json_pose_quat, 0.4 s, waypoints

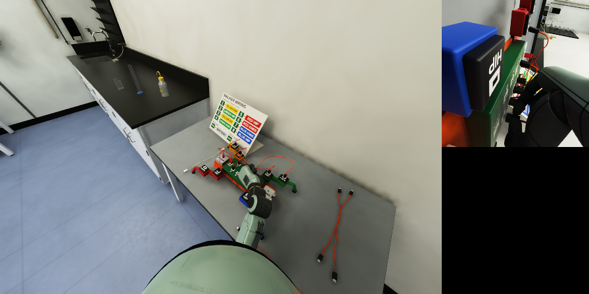R 577 -179 100, 67 -59 -45, 68 73 6, 1, tips 21 41 129, 25 68 131, 8 54 76, -13 52 67. Base. Head 0 44. Camera 111 1 736, 72 0 -69, 0 -100 0
{"arm": {"position": [0.577, -0.179, 0.100], "rotation": [0.496, 0.330, 0.785, -0.167], "gripper": 0.001, "thumb": [0.021, 0.041, 0.129], "index": [0.025, 0.068, 0.131], "middle": [0.008, 0.054, 0.076], "ring": [-0.013, 0.052, 0.067]}, "base": [0.000, 0.000, 0.000], "head": [0.000, 0.767]}

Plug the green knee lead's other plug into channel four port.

{"arm": {"position": [0.578, -0.180, 0.094], "rotation": [0.494, 0.331, 0.786, -0.169], "gripper": 0.000, "thumb": [0.025, 0.054, 0.123], "index": [0.027, 0.056, 0.124], "middle": [0.008, 0.054, 0.077]}}
